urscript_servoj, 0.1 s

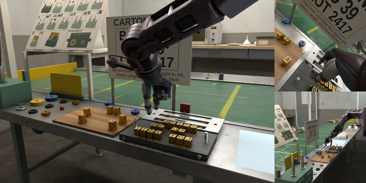R joints 91 46 -119 124 -147 67 -81, 460 -129 53, -1 1 -100, 100 -2 -1, 18, tips 12 18 104, 13 61 105, 5 36 61, -8 33 54, -18 33 49. Torso joints 616. Base. Camera -54 -371 242, 84 48 -24, 49 -87 -1
servoj([1.5808, 0.8076, -2.0832, 2.1685, -2.5680, 1.1633, -1.4069])
rq_move(198)
set_thumb([0.012, 0.018, 0.104])
set_index([0.013, 0.061, 0.105])
set_middle([0.005, 0.036, 0.061])
set_ring([-0.008, 0.033, 0.054])
set_little([-0.018, 0.033, 0.049])
set_torso([0.616])
set_base([0.000, 0.000, 0.0000])

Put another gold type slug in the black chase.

servoj([1.5542, 0.6383, -2.0348, 2.1055, -2.5237, 1.2382, -1.3421])
set_index([0.012, 0.061, 0.105])
set_middle([0.005, 0.037, 0.062])
set_little([-0.018, 0.033, 0.050])
set_base([0.000, 0.000, -0.0001])
